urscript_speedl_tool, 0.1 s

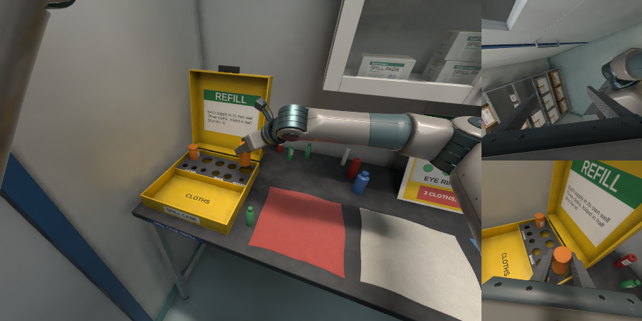R 11 373 577, -43 67 60, 81 0 58, 41. L -291 -153 -104, -22 73 -64, 37 67 64, 128. Base. Head -2 36. Camera 513, 0 59 81, 100 0 0

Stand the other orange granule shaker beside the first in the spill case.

speedl(in_tool([0.097, -0.090, 0.112, 0.18, -0.01, -0.09]), a=5) # right
rq_move(181) # right
speedl(in_tool([0.003, -0.001, 0.002, 0.00, 0.00, 0.00]), a=5) # left
rq_move(0) # left
set_base([0.000, 0.000, 0.00])
set_head([0.00, 0.00])
